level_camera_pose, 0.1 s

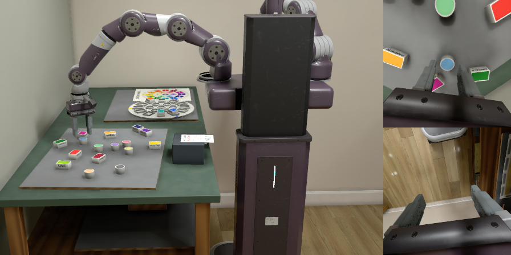R 294 560 2069, 0 100 0, -100 0 -4, 94. L -416 581 1660, -1 100 0, -85 -1 -53, 44. Base. Camera 637, 0 32 95, 100 0 0
R574640767500600500400500496094 L396645665499600500415499447044 B500500500

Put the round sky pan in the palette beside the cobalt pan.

L396646665
